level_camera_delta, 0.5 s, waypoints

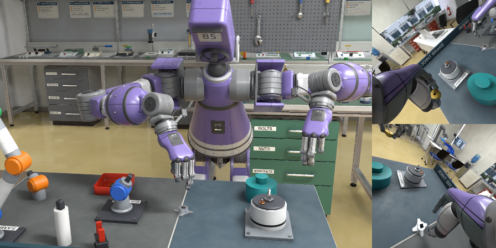R -15 463 1009, 0 100 1, 52 1 -86, 23, tips 15 20 124, 15 73 126, 7 43 75, -10 41 66. L 331 408 1025, 0 100 0, 40 0 92, 21, tips 15 -29 124, 23 -65 125, 6 -64 125, -10 -43 56. Base. Camera 558, 0 29 96, 100 1 0

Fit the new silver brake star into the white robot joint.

R500542500500500500499t500500500m500500500r500500500 L500499501500500500486t501487497i499506498m501507497r500501500 B500500500
